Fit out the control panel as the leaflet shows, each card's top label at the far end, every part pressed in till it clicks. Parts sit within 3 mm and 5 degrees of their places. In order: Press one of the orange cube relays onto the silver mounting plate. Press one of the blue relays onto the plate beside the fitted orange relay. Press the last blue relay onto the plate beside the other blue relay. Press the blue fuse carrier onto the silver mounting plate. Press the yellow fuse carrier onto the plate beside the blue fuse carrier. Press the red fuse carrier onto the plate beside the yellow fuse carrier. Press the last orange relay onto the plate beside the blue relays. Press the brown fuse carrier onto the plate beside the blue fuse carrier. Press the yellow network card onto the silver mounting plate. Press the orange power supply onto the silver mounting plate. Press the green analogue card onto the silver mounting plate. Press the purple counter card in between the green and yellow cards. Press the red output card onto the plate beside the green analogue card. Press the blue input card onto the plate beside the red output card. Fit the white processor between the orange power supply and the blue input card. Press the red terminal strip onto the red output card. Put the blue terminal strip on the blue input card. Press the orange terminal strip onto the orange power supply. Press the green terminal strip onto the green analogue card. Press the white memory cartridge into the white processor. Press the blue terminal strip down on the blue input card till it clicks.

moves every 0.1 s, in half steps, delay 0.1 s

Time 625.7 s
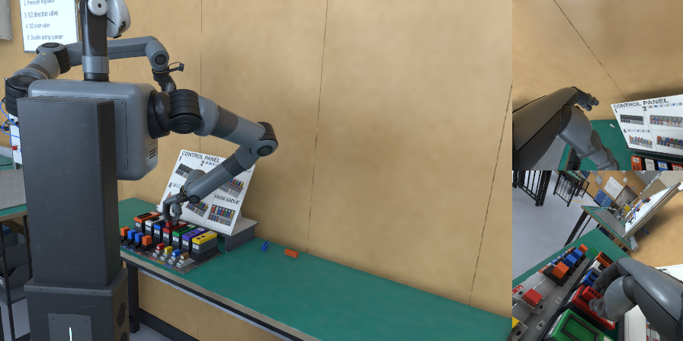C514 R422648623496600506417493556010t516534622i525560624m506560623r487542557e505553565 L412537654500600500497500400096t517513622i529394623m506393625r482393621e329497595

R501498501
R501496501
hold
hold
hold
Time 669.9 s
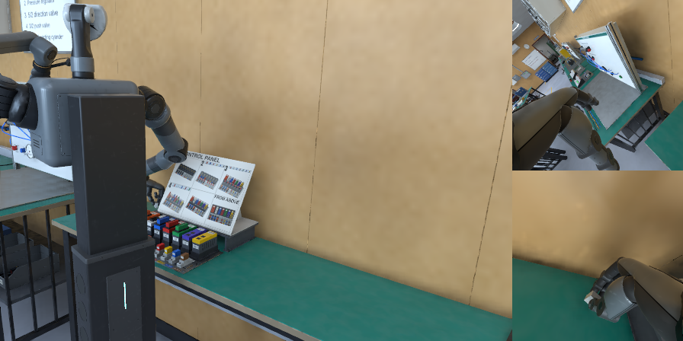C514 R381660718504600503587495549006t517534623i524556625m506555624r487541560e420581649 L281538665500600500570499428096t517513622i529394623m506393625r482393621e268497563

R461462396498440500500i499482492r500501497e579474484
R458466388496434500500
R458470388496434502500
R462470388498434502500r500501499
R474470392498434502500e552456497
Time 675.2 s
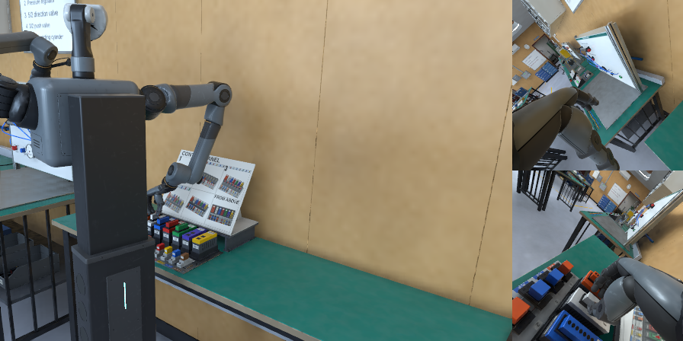C514 R399643639493600506414490550023t517526623i525566625m506565625r487541560e460520645 L281537664500600500570500428096t517513622i529394623m506393625r482393621e268497563

R500476500t500501500r500499505
R500486500r500499504
R500494500
Rr500500501
hold
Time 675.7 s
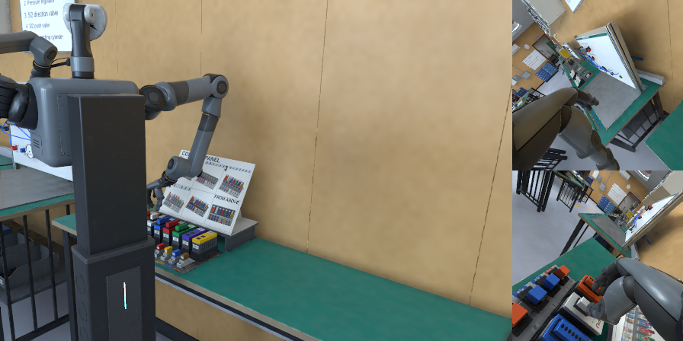C514 R399638639493600506414490550024t517526623i525567625m506567625r487540566e458515646 L281537664500600500570500428096t517513622i529394623m506393625r482393621e268497563

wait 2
R506498496498500498500t500504500i500495500m500495500
R515498491498502498500
R529498481496506496500t500504500i500495500m500495500
R542500472494508494500t500504500i500495500m500495500
R546506468492510492500t499504500i500495500m500495500
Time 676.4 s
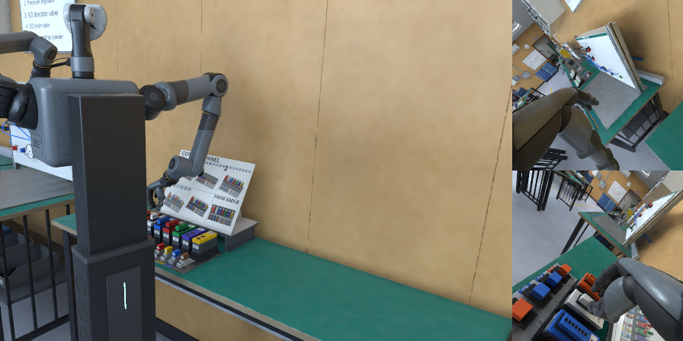C514 R403638636495600504415494553014t517531623i525561625m506562625r487540566e457513646 L281538665500600500570500428096t517513622i529394623m506393625r482393621e268497563

R542512472492508492500t499504500i499495500m500495500
R529514481496506494500t500504500i499494500m500494500
R515512491498502498500t500504500i499494500m500494500
R506508496t500504500
Rt500504500
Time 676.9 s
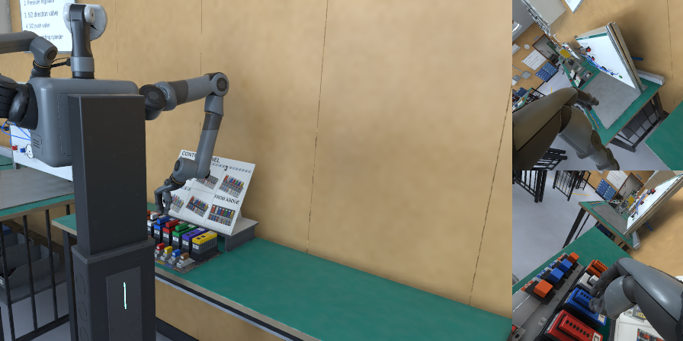C514 R411641631500600500418500557001t517536623i524554625m506554625r487540566e459514645 L281537664500600500570500428096t517513622i529394623m506393625r482393621e268497563

Rt500504500
Rt500503499i500498499m500498499
Rt502513495i499492497m500493496r500500499
Rt503525489i499486494m500488493r500500497
Rt503518493i499490496m500492496
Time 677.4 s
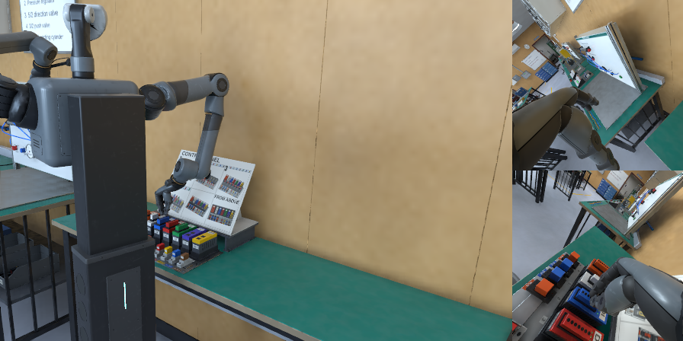C514 R411641631500600500418500557000t517541623i524551625m506550624r487540566e459515645 L281537664500600500570500428096t517513622i529394623m506393625r482393621e268497563

R500506500t502509497i500494498m500497499r500500497
R498514500t501500500i500499500m500501501r500500497
R498518500t500499499i500499499m500501500r500500497
R500520500t500500499m500501500r500500497
R500518498r500501499
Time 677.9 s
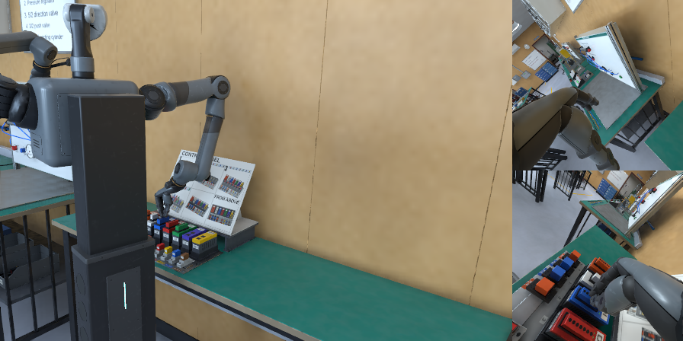C514 R411644631500600500418500557000t517540623i524552625m506549624r487540561e460517644 L281537664500600500570500428096t517513622i529394623m506393625r482393621e268497563

R504520498
R504518498r500501501
Rm500501501
Ri500502501m500501501
Rm500501501
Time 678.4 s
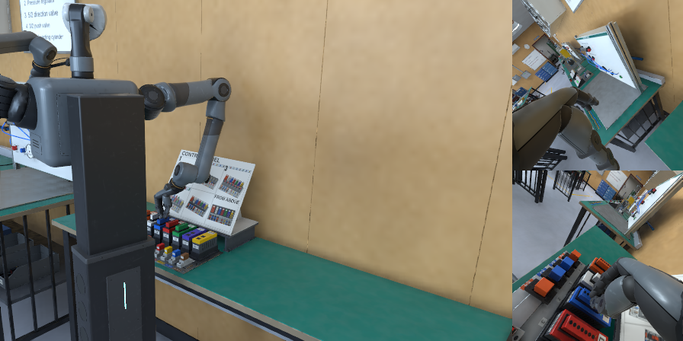C514 R410645631499600501418499557000t516538623i524549623m506548623r487541561e461519644 L281538664500600500570500428096t517513622i529394623m506393625r482393621e268497563

Rt500502499
Ri500503501
R506514496
R506502496
R506486496
R504462498
R500442500
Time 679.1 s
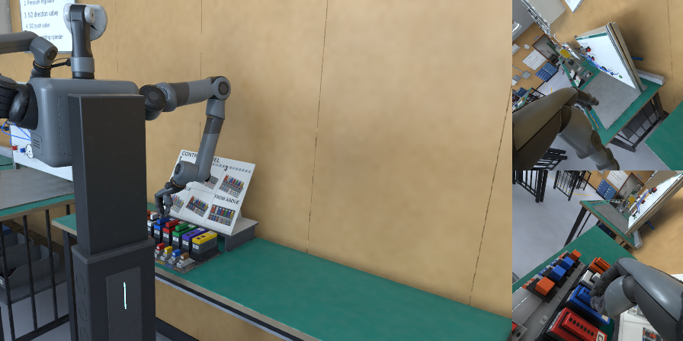C514 R411643631500600500418500557000t516539622i524552624m506549624r487541561e460517644 L282538665500600500570500428096t517513622i529394623m506393625r482393621e268497563

R498446500i500499500
R498462500t500502500
R500480500500502500500
R502494500
hold
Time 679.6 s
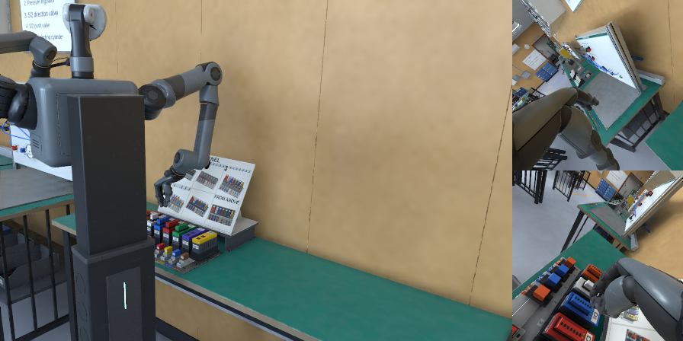C514 R411632631500600500418500558000t516540623i524552625m506549624r487541561e452505648 L281538664500600500570500428096t517513622i529394623m506393625r482393621e268497563

Ri500498500
Rt499502500
Ri500498499
R500500498
R504498494t499494501i501507501m500509502r500500502
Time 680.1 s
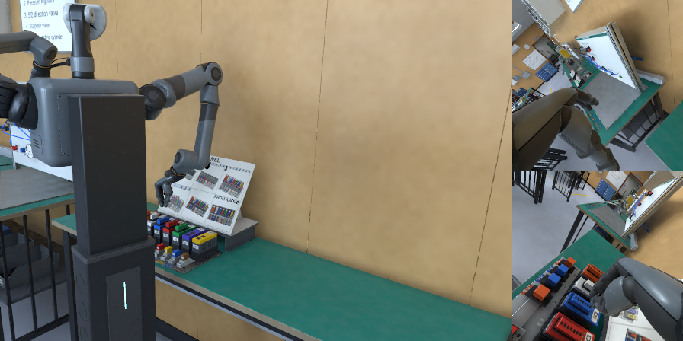C514 R411632631500600500418500558000t516540623i524551625m506549624r487541561e452505648 L281537664500600500570500428096t517513622i529394623m506393625r482393621e268497563

R511496489500502500500t499479501i502522502m500524502r500499504
R521494473500506500500t500470501i503533501m500532501r500499505
R532490456500510500500t501475500i502524499m500524499r500499504
R545486436500514500500t501486499i501514498m500514498
R556482423500518500500
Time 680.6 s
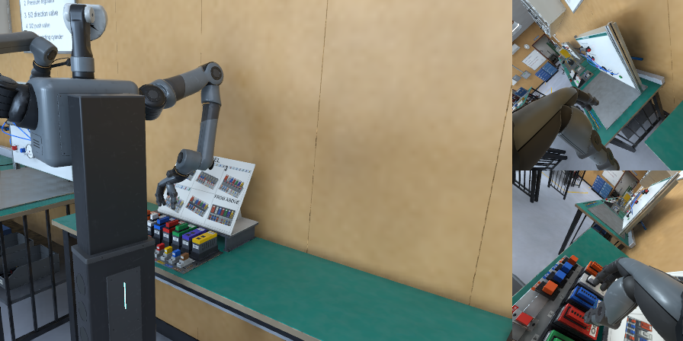C514 R418630621500600500423500563056t516510624i527583625m506583625r487540566e454507647 L281538665500600500570500428096t517513622i529394623m506393625r482393621e268497563

R565480411500520500500
R571480408500520498500t501499500m500501500
R571480406500520498500t501500500
R569480405500522500500
R569478405500522500500e544544454
